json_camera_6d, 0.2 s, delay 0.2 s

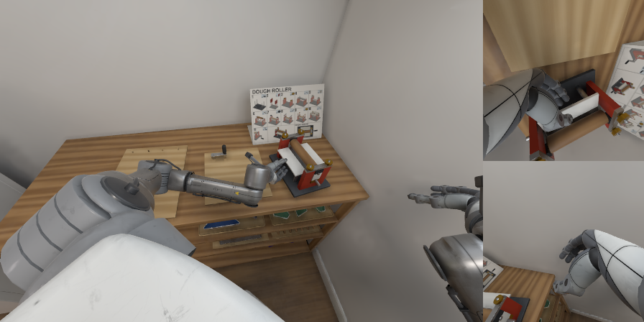R 465 83 442, -11 -3 99, 99 -11 11, 50, tips 13 18 134, 25 84 135, 6 84 136, -11 84 132. L 182 13 781, 75 -46 48, 10 -63 -77, 28, tips 15 -29 134, 25 -73 136, 6 -72 136, -11 -73 131. Base. Head 36 47. Camera 689, 0 -68 -73
{"right": {"position": [0.465, 0.083, 0.442], "rotation": [-0.102, -0.994, -0.045, 0.989, -0.106, 0.108], "gripper": 0.050, "thumb": [0.013, 0.018, 0.134], "index": [0.025, 0.084, 0.135], "middle": [0.006, 0.084, 0.136], "ring": [-0.011, 0.084, 0.132]}, "left": {"position": [0.182, 0.013, 0.781], "rotation": [-0.654, -0.627, 0.424, 0.104, -0.630, -0.770], "gripper": 0.028, "thumb": [0.015, -0.029, 0.134], "index": [0.025, -0.073, 0.136], "middle": [0.006, -0.072, 0.136], "ring": [-0.011, -0.073, 0.131]}, "base": [0.000, 0.000, 0.000], "head": [0.630, 0.819]}

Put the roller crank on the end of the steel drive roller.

{"right": {"position": [0.465, 0.083, 0.442], "rotation": [-0.102, -0.994, -0.045, 0.989, -0.106, 0.107], "gripper": 0.050, "thumb": [0.013, 0.018, 0.134], "index": [0.025, 0.083, 0.136], "middle": [0.006, 0.084, 0.136], "ring": [-0.011, 0.084, 0.132]}, "left": {"position": [0.152, -0.011, 0.719], "rotation": [-0.654, -0.626, 0.425, 0.104, -0.630, -0.769], "gripper": 0.028, "thumb": [0.015, -0.028, 0.134], "index": [0.025, -0.072, 0.136], "middle": [0.006, -0.072, 0.136], "ring": [-0.011, -0.073, 0.131]}, "base": [0.000, 0.000, 0.000], "head": [0.628, 0.819]}
